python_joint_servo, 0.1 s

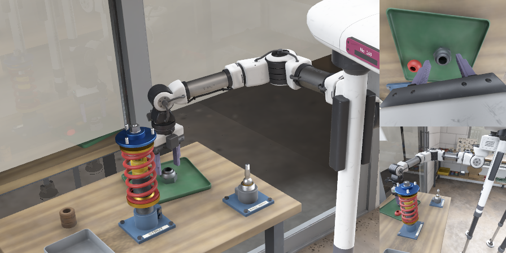R joints -5 90 -96 82 -90 84 -115, 651 425 53, 1 0 -100, 37 -93 0, 62. Torso joints 561. Base. Camera -935 875 991, 85 -28 -44, -35 -93 -7
arm.servo_j([-0.093, 1.564, -1.680, 1.426, -1.570, 1.458, -1.999])
arm.gripper.move(0.062)
torso.move(0.561)
base.move(0.000, 0.000, 0.000)

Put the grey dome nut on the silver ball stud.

arm.servo_j([-0.097, 1.539, -1.702, 1.419, -1.590, 1.431, -1.998])
